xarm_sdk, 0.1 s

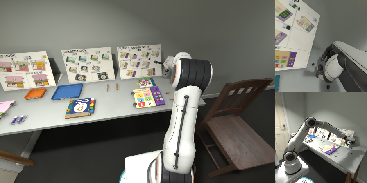R 806 -300 85, 32 -13 -94, 75 -57 33, 6, tips 25 47 155, 26 86 157, 9 61 105, -14 57 94, -30 56 85. Base. Camera 22 140 639, 70 -13 -70, -19 -98 0
arm.set_servo_cartesian([805.8, -300.0, 85.1, 160.3, -5.0, 54.3])
arm.set_gripper_position(36)
arm.move_thumb(24.7, 46.7, 154.8)
arm.move_index(25.6, 86.3, 156.7)
arm.move_middle(9.0, 61.4, 105.4)
arm.move_ring(-14.2, 57.2, 94.0)
arm.move_little(-30.4, 55.5, 84.7)
base.move(0.0, 0.0, 0.0)

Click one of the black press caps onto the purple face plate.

arm.set_servo_cartesian([808.4, -302.6, 84.7, 161.8, -4.4, 54.7])
arm.set_gripper_position(37)
arm.move_thumb(24.8, 46.3, 154.2)
arm.move_index(25.5, 86.3, 156.7)
arm.move_middle(9.0, 61.4, 105.6)
arm.move_ring(-14.2, 57.3, 94.2)
arm.move_little(-30.4, 55.5, 84.2)
base.move(0.1, 0.1, 0.0)
